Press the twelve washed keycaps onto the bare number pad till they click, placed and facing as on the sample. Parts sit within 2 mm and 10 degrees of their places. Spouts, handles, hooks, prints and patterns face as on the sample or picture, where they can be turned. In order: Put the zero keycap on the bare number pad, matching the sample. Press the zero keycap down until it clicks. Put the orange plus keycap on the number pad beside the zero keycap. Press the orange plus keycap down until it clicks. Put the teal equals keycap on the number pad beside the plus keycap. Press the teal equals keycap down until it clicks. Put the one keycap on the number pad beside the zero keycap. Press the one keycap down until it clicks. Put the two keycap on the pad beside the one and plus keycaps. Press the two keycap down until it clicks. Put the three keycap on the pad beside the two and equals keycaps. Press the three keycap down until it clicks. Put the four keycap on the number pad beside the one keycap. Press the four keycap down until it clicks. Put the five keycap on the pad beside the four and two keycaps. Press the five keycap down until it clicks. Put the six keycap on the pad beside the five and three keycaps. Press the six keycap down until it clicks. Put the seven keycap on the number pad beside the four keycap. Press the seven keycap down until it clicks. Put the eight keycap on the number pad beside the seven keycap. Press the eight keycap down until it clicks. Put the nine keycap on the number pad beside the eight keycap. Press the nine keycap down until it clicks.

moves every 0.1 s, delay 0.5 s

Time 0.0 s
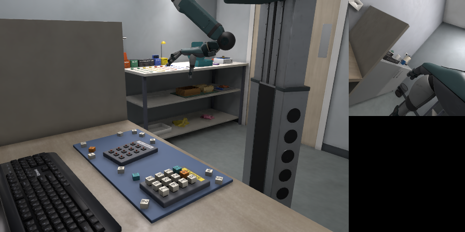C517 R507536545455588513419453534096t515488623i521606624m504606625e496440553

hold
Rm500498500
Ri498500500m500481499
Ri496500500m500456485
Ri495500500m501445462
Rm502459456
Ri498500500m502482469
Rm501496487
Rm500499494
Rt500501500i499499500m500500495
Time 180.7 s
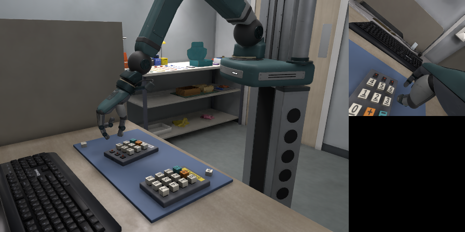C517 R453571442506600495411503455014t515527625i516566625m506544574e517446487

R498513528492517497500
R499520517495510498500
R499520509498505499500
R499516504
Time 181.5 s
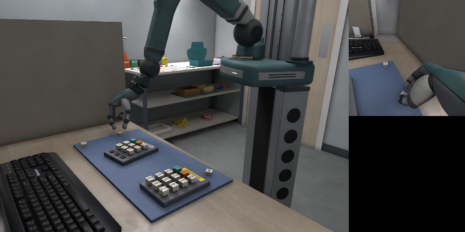C517 R451578472502590456404514526014t515526625i516566625m506544574e509446502

hold
hold
hold
R501500500500499501500t500506500i500496500
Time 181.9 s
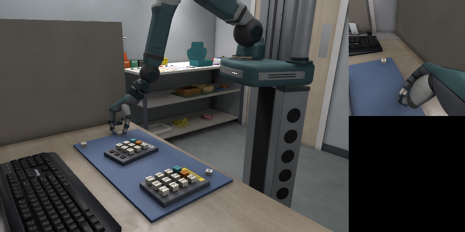C517 R451581473502590456404514526014t515526625i516566625m506544574e507449501

hold
R501501500t500506500i500496500
R500501500501499499500t500505500i500495500
R500500498506493498500t500503500i500495500
R499499496511485498500t500502499i500498499m500500499
R499499494517475499500m500500498
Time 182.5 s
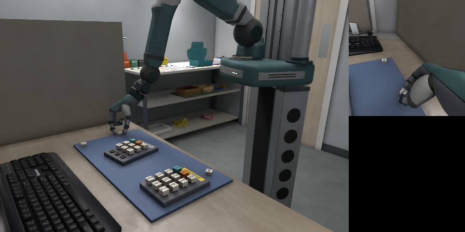C517 R451581473501590456404513525010t515529625i516565625m506544574e507449501

R499500493521467500500m500500497
R500499492522463502500
R501499492520463503500
R502500493516469504500
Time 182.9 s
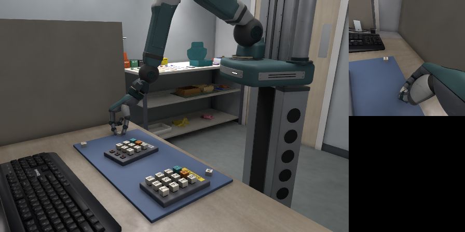C517 R451582472507593464402513516006t515532625i515562626m506544574e508448501

R503501495511477504500
R502500497506487503500
hold
hold
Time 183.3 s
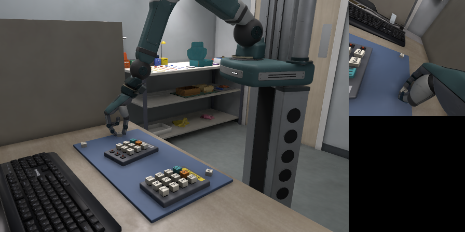C517 R451581471514599500406513470006t515532624i516562625m506544571e509448498

hold
Rt500501500i500499500
R500500500500500500500t500501500i500500501
Rt500498500i500502500
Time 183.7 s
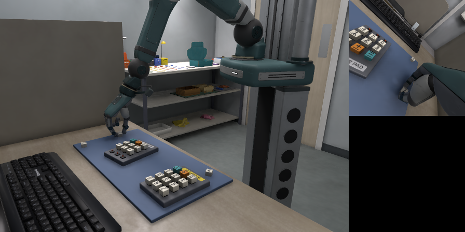C517 R452582470508599513414514451006t515533624i516562625m506544571e509448497

R500498500t500496500i500504500
R500493500t500496500
R500488500t500496500m500500501
R500487500502497499500t500497500m500500502
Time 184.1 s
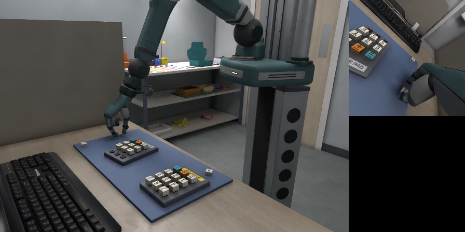C517 R452582470508599513414514451006t515532624i515562625m506544571e509448497

R500490499505492499500i500501500
R500494498509484498500m500500502
R500496498514476496500
R501497497518467494500
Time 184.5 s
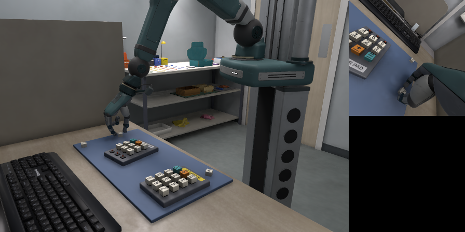C517 R452579470508599513414514451012t515528624i516566625m506544571e511446498

R501498497519459492500
R502499498519456491500
R502500498517454490500
R503500499515454490500
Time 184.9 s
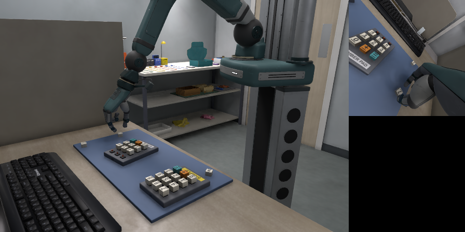C517 R452576470507596527427524436014t515527624i516567625m506544574e512445497

R502500500512454489500
R502500501510454487500
R502500502508455486500
R502500502506455485500
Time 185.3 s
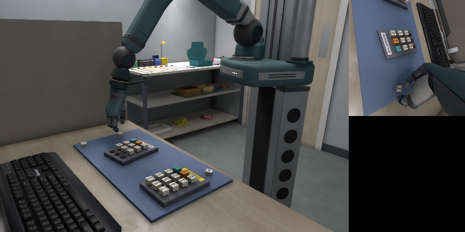C517 R452575470495586551472547416014t515526624i516567626m506544574e511448494

R501500502503456484500
R500500503501457483500
R500501503499458481500
R500501503497459480500
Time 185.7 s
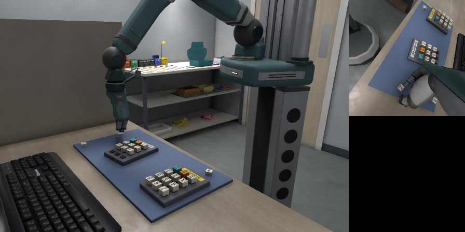C517 R452574470471580552544560433014t515526624i516567626m506544574e508454490

R499501502494461480500
R499502502493466482500
R499503501493473484500
R499505500495482489500
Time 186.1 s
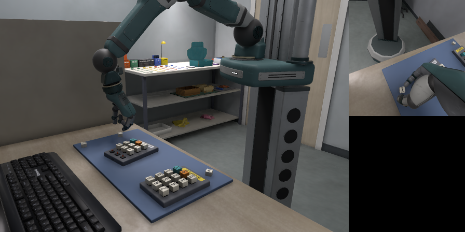C517 R452575471463586535583547472014t515526624i516567626m506544574e506459489

R499507500497490494500
R500509500499496497500
R501510500
R500509500500500500500
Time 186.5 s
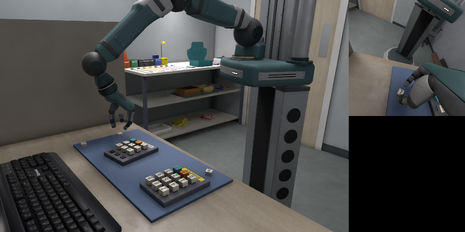C517 R452576471479597508596519522014t515526624i516567626m506544574e502469489

R500507500
R500504500
hold
hold
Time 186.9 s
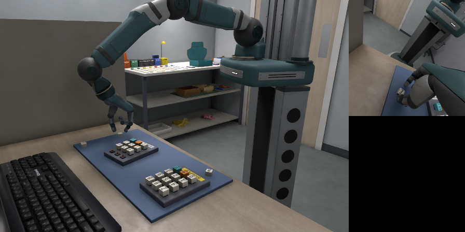C517 R452579471485599504594513531014t515526624i516567626m506544574e501473489

hold
hold
Rt500505500i500495500
R500500500499499500500
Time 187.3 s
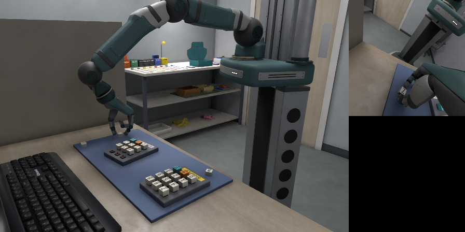C517 R452581471485599504594514531014t515526624i516567626m506544574e500476488

Rt500505500i500495500
R500500500500500500500t500504500i500494500
Rt500504500i500494500
R500499500t500501499i500498499
R500497500t501505498i501495498m500500499
R500495500m500500497
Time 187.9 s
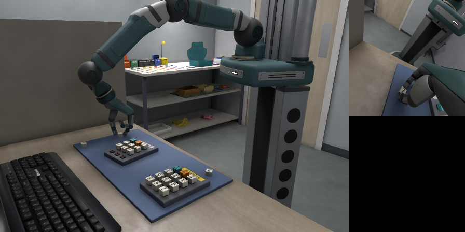C517 R452581471484599503594514531008t515530624i516563626m506544574e500475488

R500491500t501506499
R500488499500501501500t500506499m500500497
R501483497502503502500m500500497
R502479494503507505500m500500497
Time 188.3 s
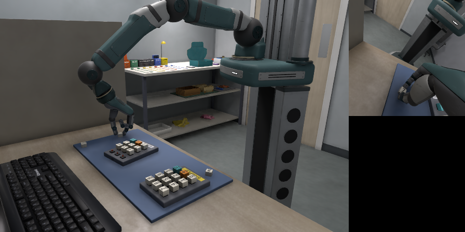C517 R452581471484599504594514531006t515531625i515560626m506544574e500475488

R504484487505514509500
R505492480507521514500m500500497
R507497474508530518500
R508499469507537521500
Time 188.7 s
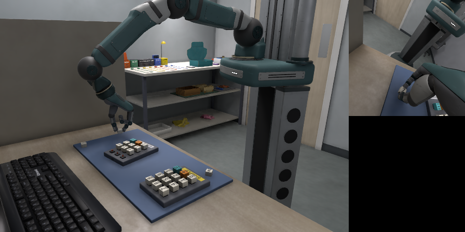C517 R452576470483598505594515529005t515532624i516560625m507544570e501471488

R508499467504541522500
R507499468501543521500
R505500469498545519500
R504500469496546517500
